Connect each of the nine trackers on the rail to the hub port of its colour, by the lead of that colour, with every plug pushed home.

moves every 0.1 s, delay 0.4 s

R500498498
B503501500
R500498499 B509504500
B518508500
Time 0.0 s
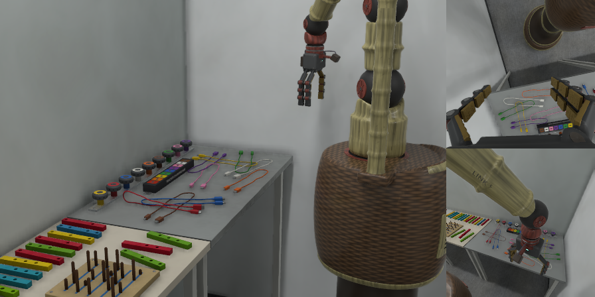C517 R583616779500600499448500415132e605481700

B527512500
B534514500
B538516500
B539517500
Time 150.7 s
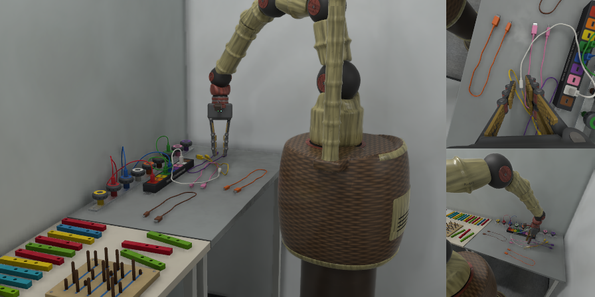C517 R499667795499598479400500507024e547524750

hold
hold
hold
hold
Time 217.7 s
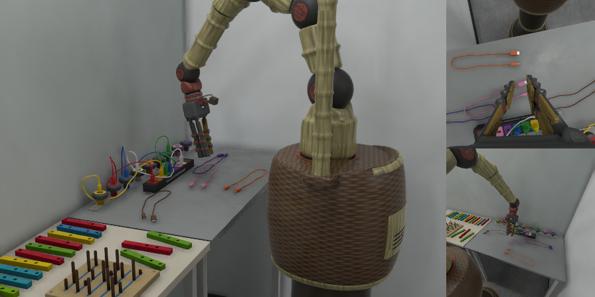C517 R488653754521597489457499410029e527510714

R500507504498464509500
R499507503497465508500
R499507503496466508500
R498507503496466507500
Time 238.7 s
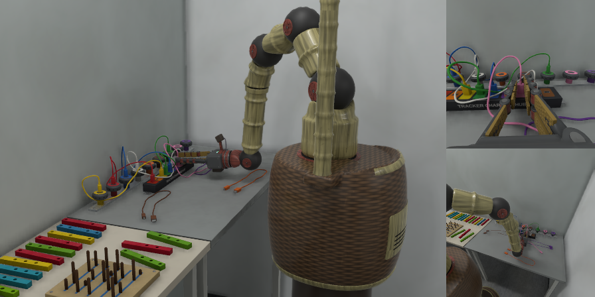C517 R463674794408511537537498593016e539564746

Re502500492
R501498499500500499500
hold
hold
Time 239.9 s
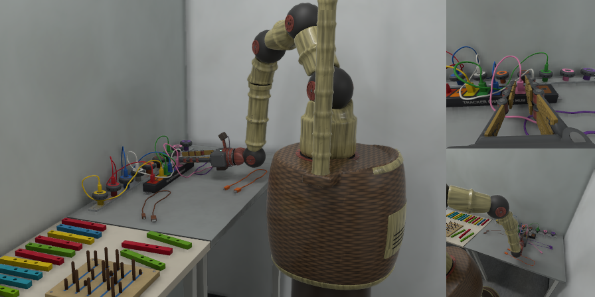C517 R469672792408515537537499593023e542561744

R520472504492490478500
R516475512494488480500
R514479515495486481500
R514483517496486482500
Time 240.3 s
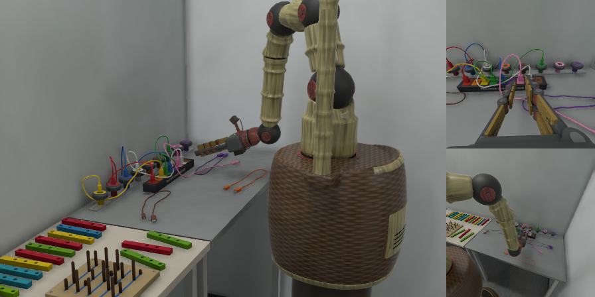C517 R484663786414539532534499594023e553538739

R514485518498486482500
R513489518499486482500
R513490519499486482500
R514493520500485481500
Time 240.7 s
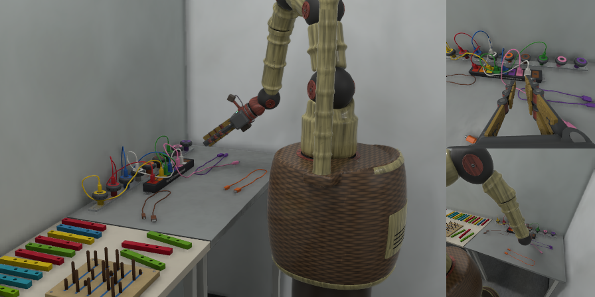C517 R490654790422561515519500598023e558518735

R516495522502484480500
R517499523504483478500
R518502524505481476500
R518507524507480474500
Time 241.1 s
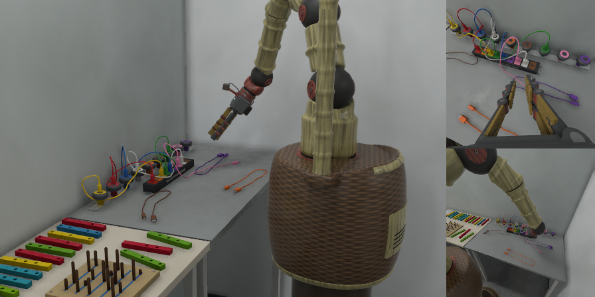C517 R496650799441581498497500600023e557511738

R518513524510479473500
R516522520512478474500
R513529518513478477500
R510537513512481482500
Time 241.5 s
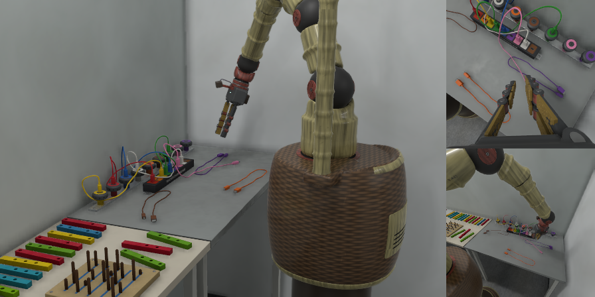C517 R503650809471595491471500596023e552512743

R507541510510486488500
R505535504506492493500
R502524502
R500511500
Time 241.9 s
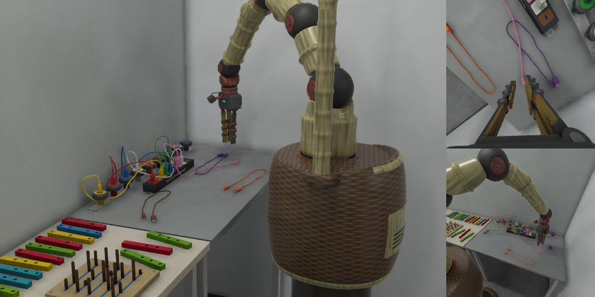C517 R509659817502600501446500584023e542519746

R500504498
hold
R500499498
hold
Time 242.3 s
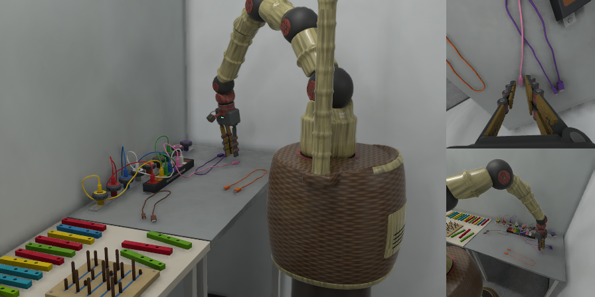C517 R512674821513599511435500576023e537528749

hold
hold
R499503498500502500500
R498509498500503500500
R498513498
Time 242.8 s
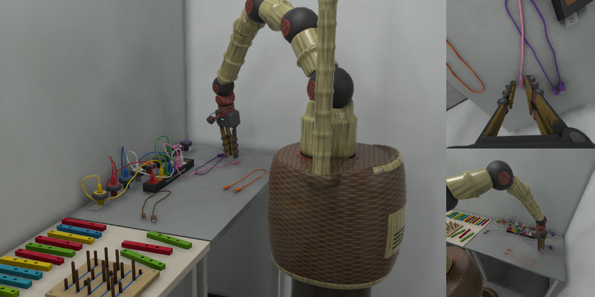C517 R511675820513599511435500576023e536529749

R499513500501502500500
R500510499
R501507498
hold
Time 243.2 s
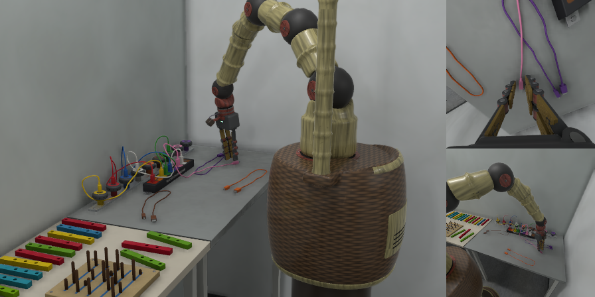C517 R511678820513599510437500578023e536531750

R501500498
hold
R500500499500500499477
hold
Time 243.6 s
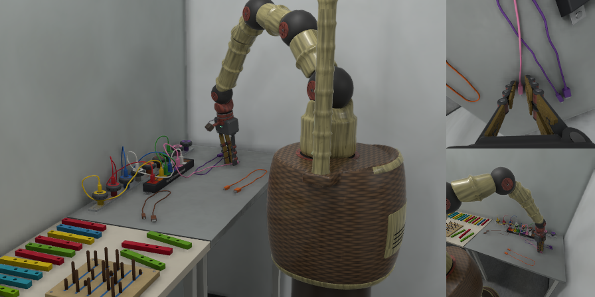C517 R511682820514598511438500579023e535534751

hold
hold
hold
hold
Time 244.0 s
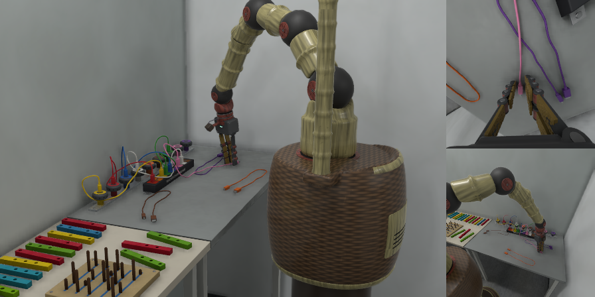C517 R511682820514598511438500579023e535535751

hold
hold
hold
hold
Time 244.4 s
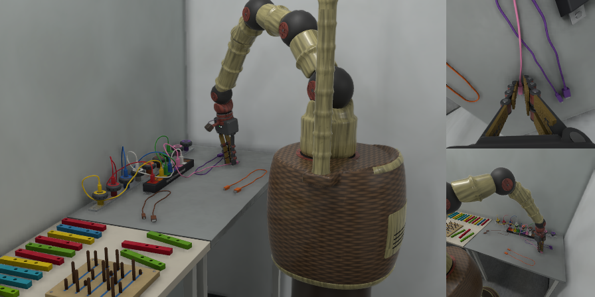C517 R510682821514598511438500579012e534535751

hold
hold
R501490498
R501479498499500501500
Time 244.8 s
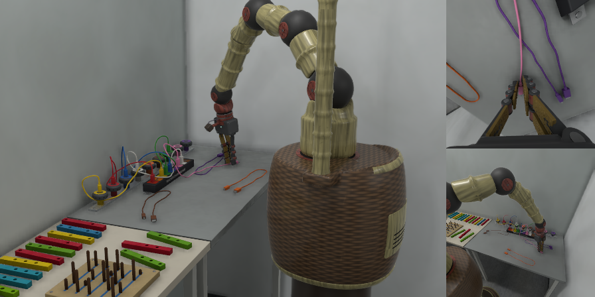C517 R510683820514598511438500579011e534535751

R499463501498502504500
R497453502495506507500
R494451505491511513500
R491457507488514518500
R487463511487516523500
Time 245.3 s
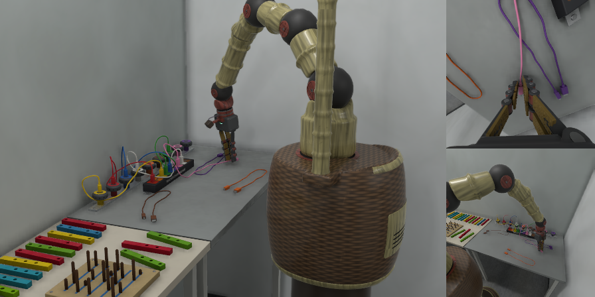C517 R510677820513599511438500579011e535532750

R483468512487517526500
R478473513489518528500
R474478514491519529500
R471484515493519529500
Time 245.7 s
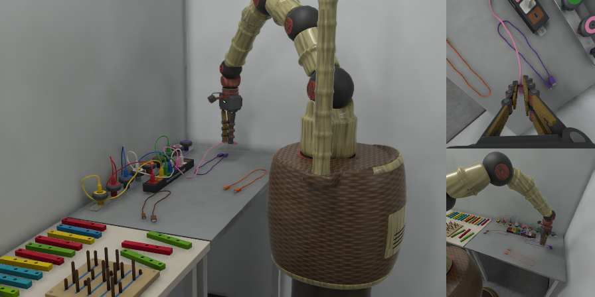C517 R507659823494600497452499588011e543523749

R471490515495519529500
R471494514498518528500
R471497513500517527500
R472499512501517526500
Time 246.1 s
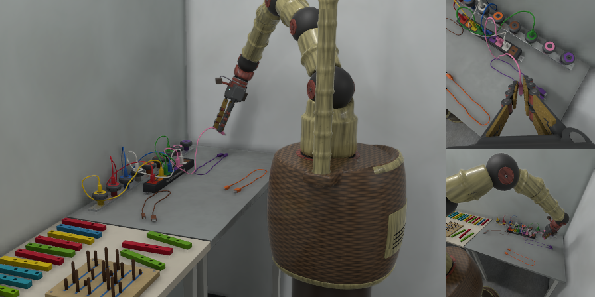C517 R498650829455589489477500597011e553524754

R473500512502517526500
R473500512503516525500
R472501512505516524500
R468505512506515522500
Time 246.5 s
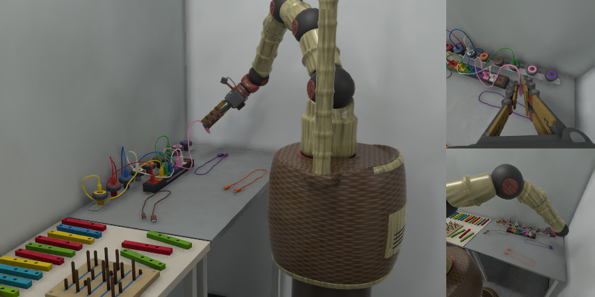C517 R485648835424565501501500600011e557531758

R465510513506514520500
R466521512505510514500
R472529510503507508500
R483528506501504504500
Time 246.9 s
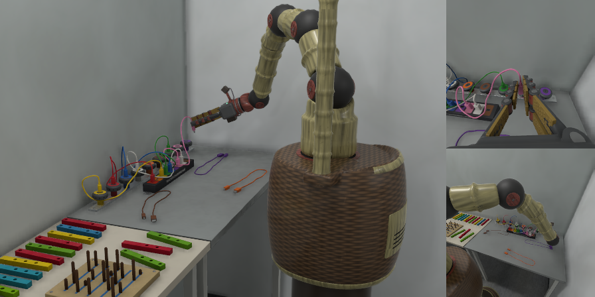C517 R473649840409536522524500597011e555541760

R493520501
R499510499
R500503498
hold
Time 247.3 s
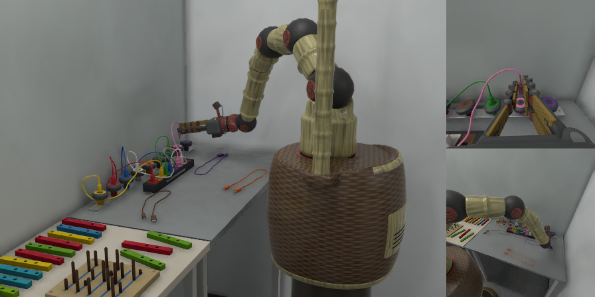C517 R460659845408519535535500594011e546559762

hold
hold
R500499497502500500500
R500500496503500501500
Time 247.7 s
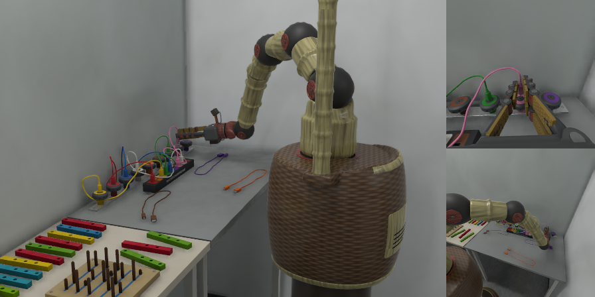C517 R459664846408518536536500593011e545566763

R499501496
R499502498501500500500
R500502498
R501503498
R501502498
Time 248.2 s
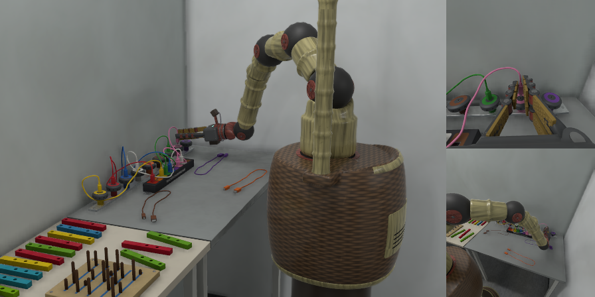C517 R459664845408517536536499593011e544567762

R501503498
R501505498
R501508498
R501510498
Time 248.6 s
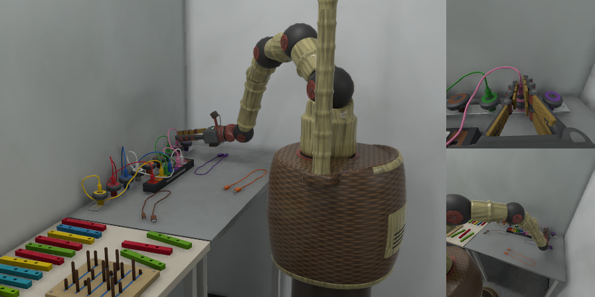C517 R458666845408517536536498593011e544568763

R501511497
R501514497
R501516497499500498500
hold
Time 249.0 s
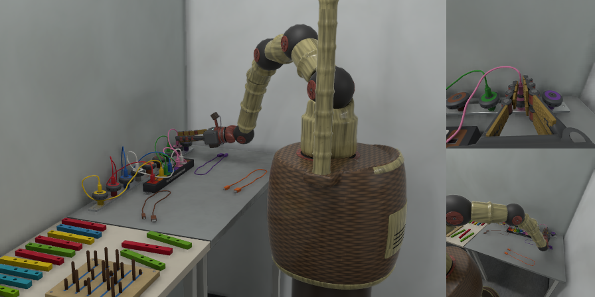C517 R459667845408516536536498593011e544570763

hold
hold
R500506497
R500501498498501497510
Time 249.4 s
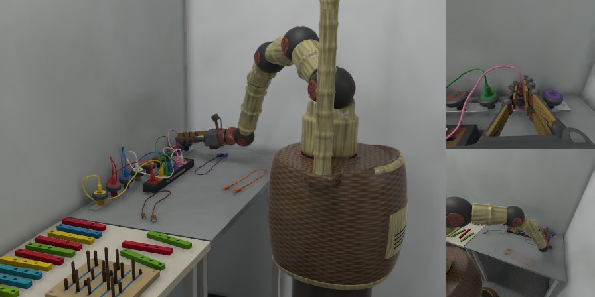C517 R459668845408514536536497593011e544573763

R500500498499501498509
hold
hold
hold
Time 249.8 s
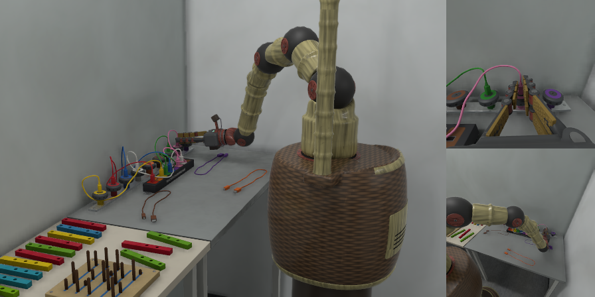C517 R459668845408515536536498593011e544573763

hold
R502496497
R509494495
R518492492499500498500
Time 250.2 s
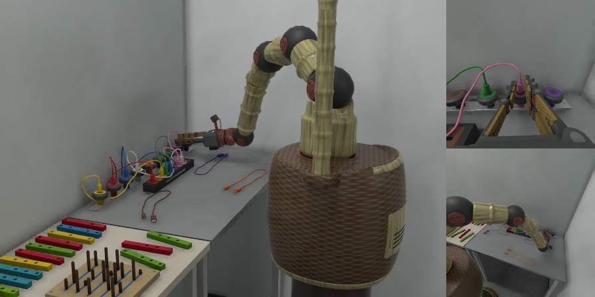C517 R458669845408516536536498593020e544572763

R527487489497500492500
R532484486494499485500
R529480487491499478500
R522480489489499474503
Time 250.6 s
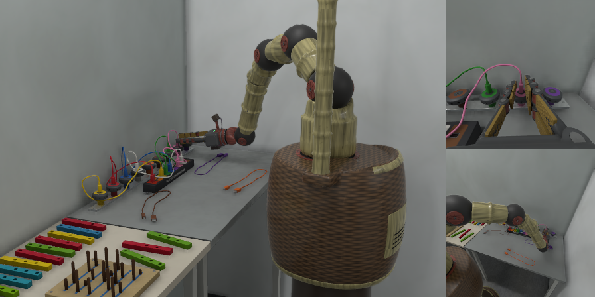C517 R461668844408517536536498593020e545570763

R516480493490498474500
R514483495491497476500
R513485498493495479500
R512486499494493480500
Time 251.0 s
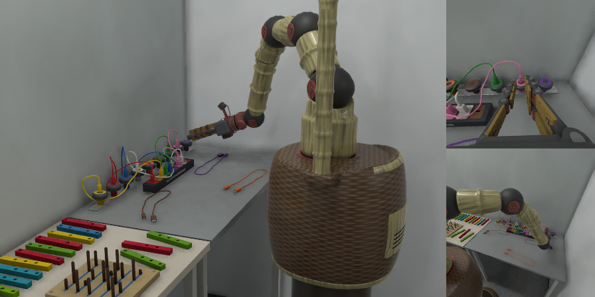C517 R473662839415541533536498593020e550550760

R512488498494491481500
R512488498495489481500
R514490497496485479500
R516490498497482476500
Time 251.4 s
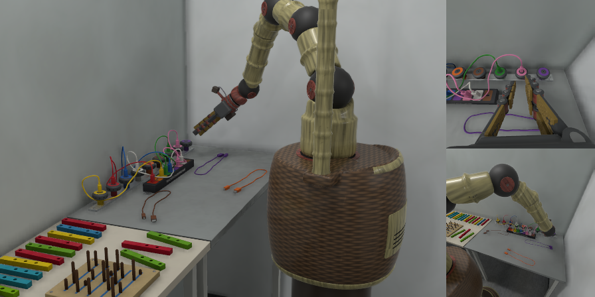C517 R478656837431569523530498595023e550531755

R518491499498480473500
R518491499500479472500
R520492499503477471500
R522493499505475471500
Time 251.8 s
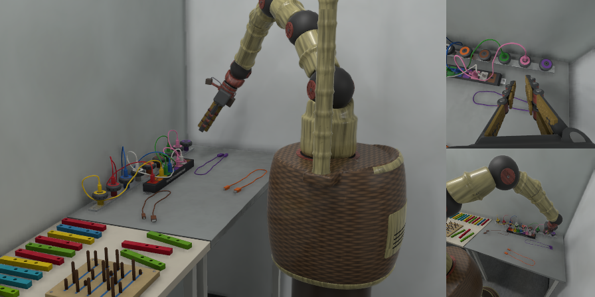C517 R484652837451587507511499599023e548525755

R526495501507472475500
R529499504507469481500
R528508508506466489500
R523518511503465495500
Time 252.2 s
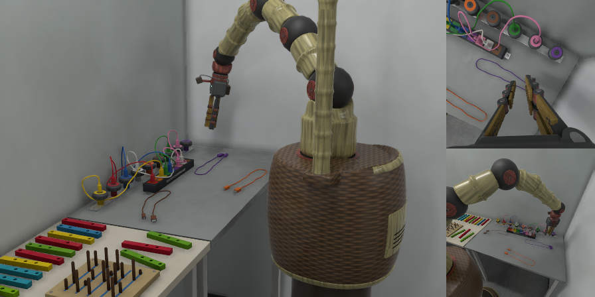C517 R492649837487599498479499598023e541527755

R512528512501464498500
R502534512500465499500
R496539508501470500500
R496541505501478500500
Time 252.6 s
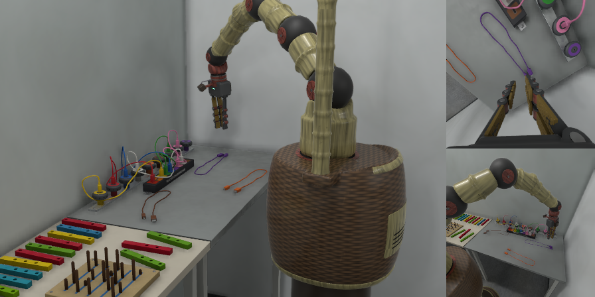C517 R503651840508599507438499578023e537527753

R497533502501488500500
R499522501
R500509500501499500500
R501503498
